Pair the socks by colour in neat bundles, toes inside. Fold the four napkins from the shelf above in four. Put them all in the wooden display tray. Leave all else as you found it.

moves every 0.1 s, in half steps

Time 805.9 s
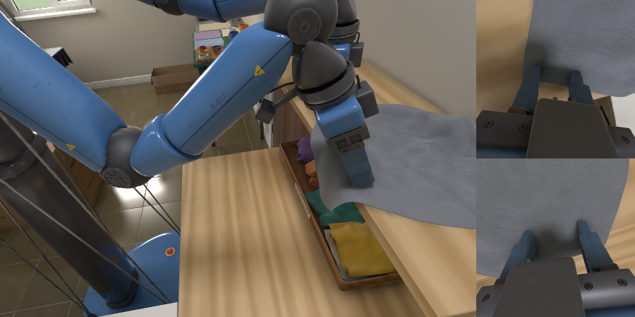C541 R538571322544590496493499400060e448566329 L541573370506600498461500408040e464518404

hold
hold
L500502500500500500497
hold
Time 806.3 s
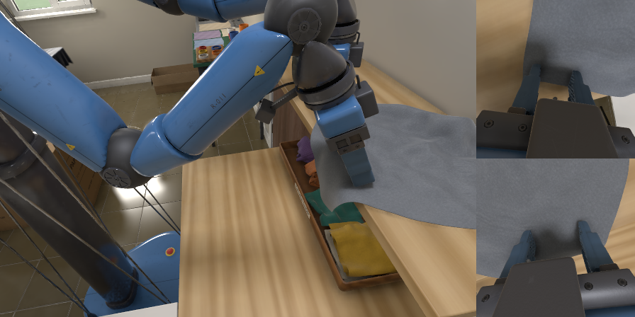C541 R538571322544590497493500400060e448566329 L541573370506600498461500408040e464518404

hold
L500502500500500500496
L500502500500500500497
hold
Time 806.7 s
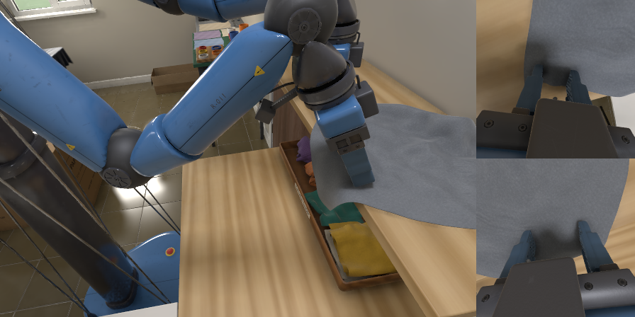C541 R538571322544590497493500400060e448566329 L541573370506600497461500408034e464517404

L500502502500500500496
hold
hold
hold
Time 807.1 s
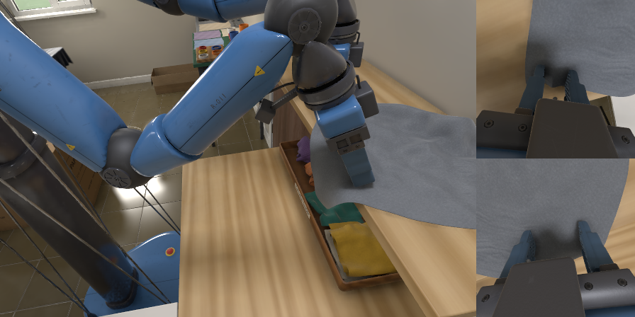C541 R538571322544590497493500400060e448566329 L541573370506600497461500408030e464518404

hold
hold
hold
hold
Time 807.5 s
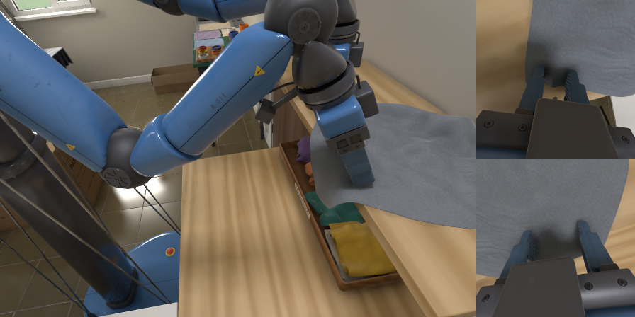C541 R538571322544590497493500400060e448566329 L541573370506600497461500408030e464518404

hold
hold
hold
hold
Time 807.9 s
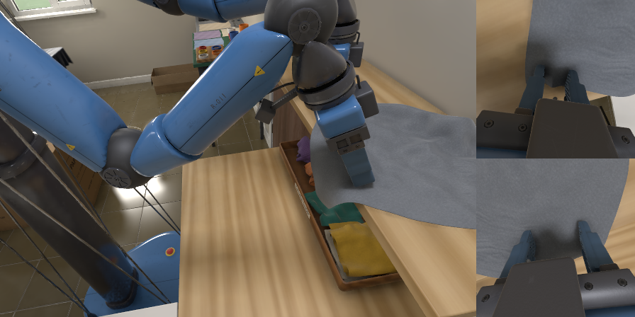C541 R538571322544590497493500400060e448566329 L541573370506600497461500408030e464518404

hold
hold
hold
hold
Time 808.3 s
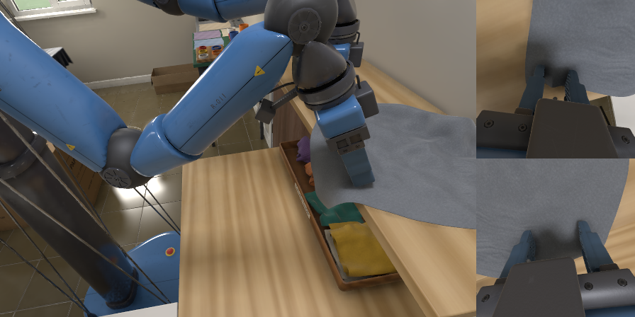C541 R538571322544590497493500400060e448566329 L541573370506600497461500408030e464518404

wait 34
L500502500500500500496
hold
hold
hold
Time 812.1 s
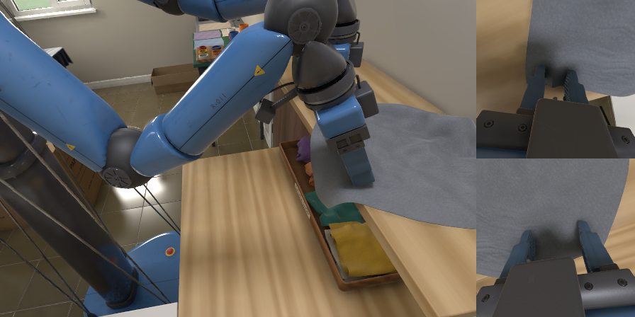C541 R538571322544590497493500400060e448566329 L541573370506600497461500408026e464518404

hold
hold
hold
hold
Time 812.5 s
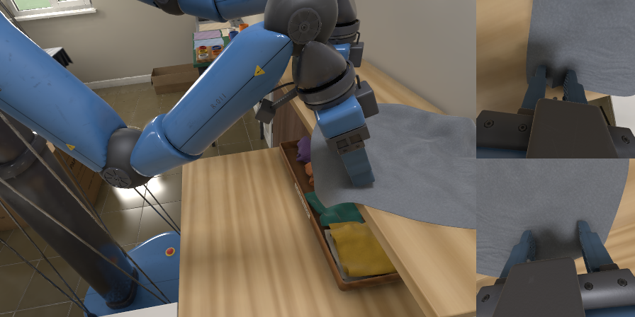C541 R538571322544590497493500400060e448566329 L541573370506600497461500408026e464518404

hold
hold
hold
hold
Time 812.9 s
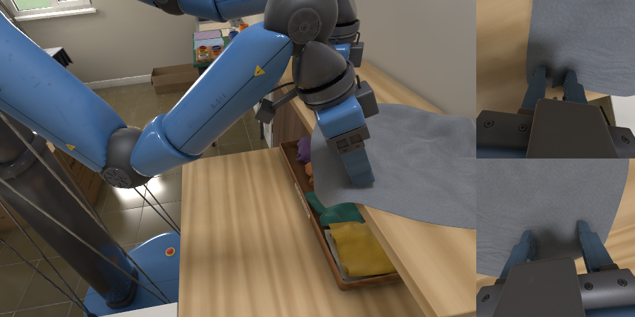C541 R538571322544590497493500400060e448566329 L541573370506600497461500408026e464518404

hold
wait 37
L500502500500500500496
hold
L500502500500500498496
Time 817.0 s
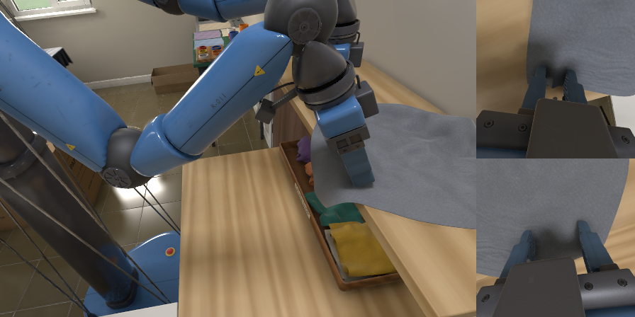C541 R538571322544590497493500400060e448566329 L541573370506600497461500408022e465517404

hold
L500502502500500500497
L500502502500500500490
L500502500502500500490
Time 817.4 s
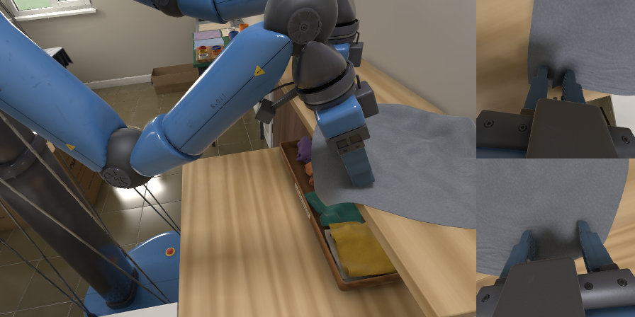C541 R538571322544590497493500400060e448566329 L541573370506600497461500408017e464519404

L500502500502500500505
L500502500500500500500
hold
hold
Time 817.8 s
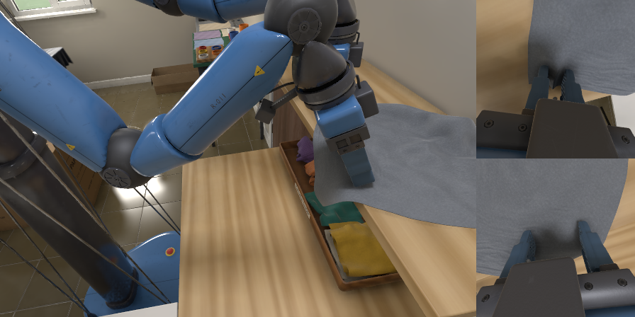C541 R538571322544590497493500400060e448566329 L541573370506600498461500408022e464518404

hold
hold
hold
hold
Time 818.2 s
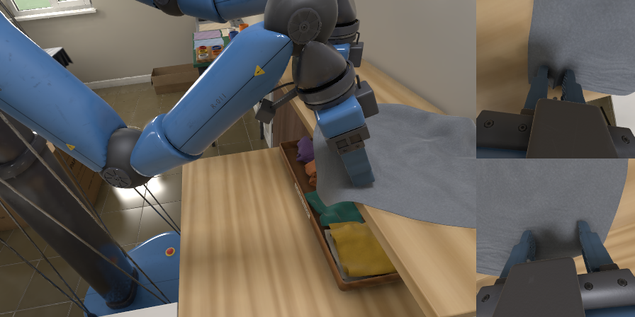C541 R538571322544590497493500400060e448566329 L541573370506600498461500408022e464518404

hold
hold
hold
hold
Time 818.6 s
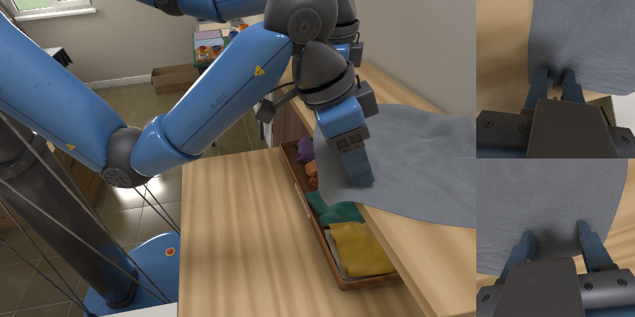C541 R538571322544590497493499400060e448566329 L541573370506600498461500408022e464518404

hold
hold
hold
hold
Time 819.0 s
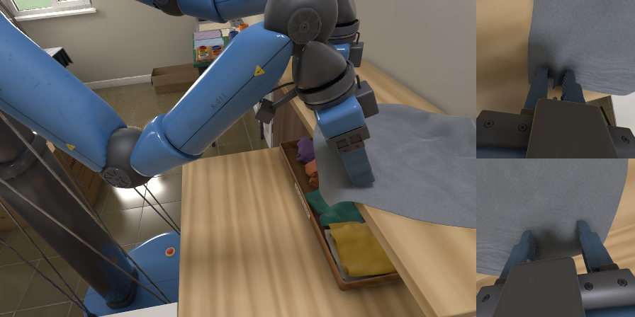C541 R538571322544590497493499400060e448566329 L541573370506600498461500408022e464518404

hold
hold
hold
hold
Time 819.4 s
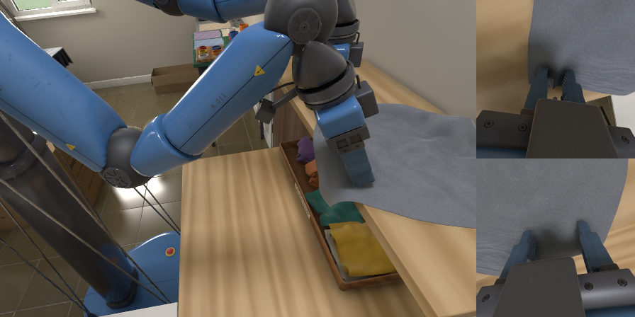C541 R538571322544590497493499400060e448566329 L541573370506600498461500408022e464518404

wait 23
L500502500500500500496
hold
hold
hold
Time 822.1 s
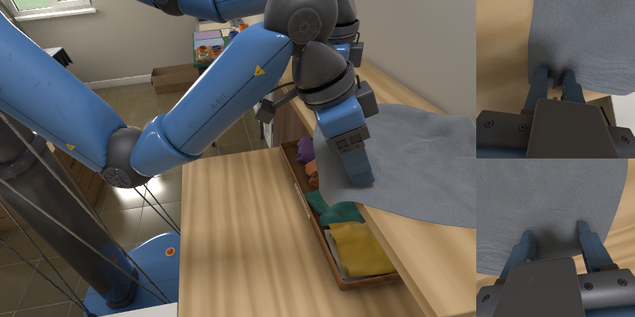C541 R538571322544590497493500400060e448566329 L541573370506600498461500408019e464518404

hold
hold
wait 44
L500502500500500500496
hold
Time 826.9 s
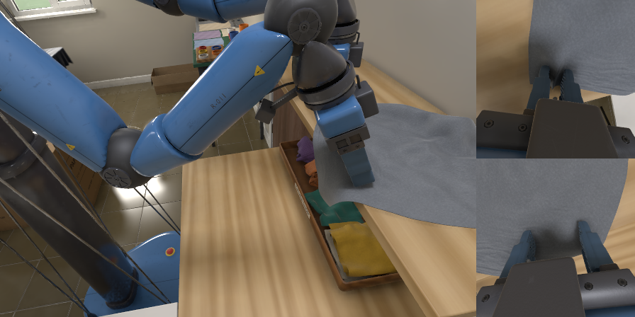C541 R538571322544590497493500400060e448566329 L541573370506600498461500408018e464518404

hold
hold
hold
hold
